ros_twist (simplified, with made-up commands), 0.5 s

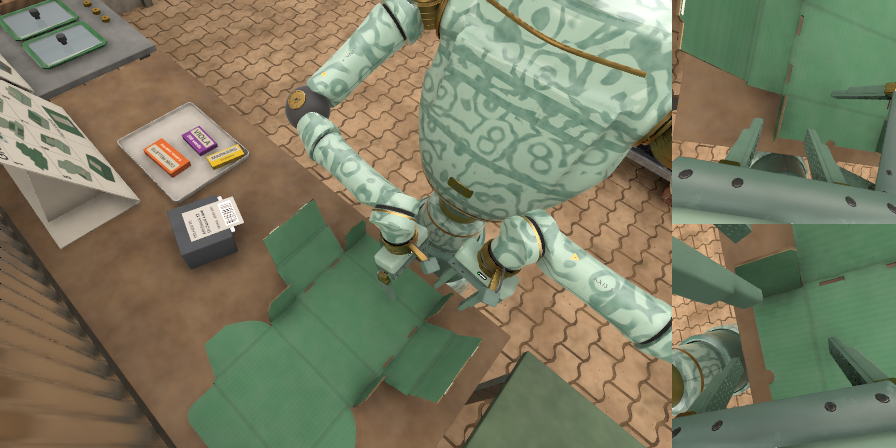R 341 31 44, -9 34 -94, 100 1 -10, 104. L 332 124 89, 26 -14 -95, -1 -99 15, 51. Base. Camera 712 98 773, -42 -31 -85, -68 73 7

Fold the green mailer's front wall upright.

right_twist: {linear: {x: 0.002, y: 0.001, z: -0.001}, angular: {x: 0.00, y: 0.00, z: 0.00}}
right_gripper: {position: 0.104}
left_twist: {linear: {x: 0.001, y: 0.000, z: -0.001}, angular: {x: 0.00, y: 0.00, z: 0.00}}
left_gripper: {position: 0.051}
cmd_vel: {linear: {x: 0.000, y: 0.000}, angular: {z: 0.000}}
